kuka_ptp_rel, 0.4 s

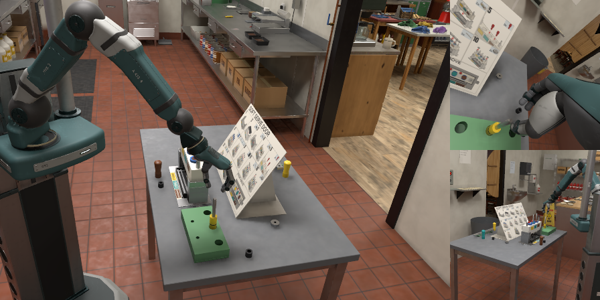R joints -32 30 110 2 0, 539 315 1049, 0 1 -100, 85 52 0, 32, tips 15 23 125, 21 70 125, 4 70 125. Torso joints 748. Base. Camera 1157 -431 1714, -55 68 -49, 75 65 7

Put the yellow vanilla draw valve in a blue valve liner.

PTP_REL {A1 0.24, A2 0.51, A3 -0.25, A4 -0.24, A5 -0.18}
GRIP(31.8)
